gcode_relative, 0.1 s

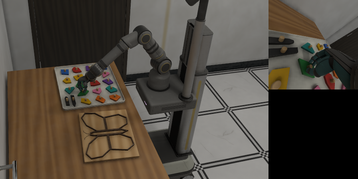R 532 -10 831, 0 0 -100, 50 -86 0, 15, tips 13 26 105, 20 54 105, 5 54 105. Base. Camera 794 1642 2053, -27 -76 -59, -96 29 6

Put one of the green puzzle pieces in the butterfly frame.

G91 G1 X0.0 Y0.0 Z0.0 A0.0 B0.0 C0.0 S6.8
M100 (thumb) 0.0 1.2 0.0
M100 (index) 0.0 -1.0 0.0
M100 (middle) 0.0 -1.6 0.0
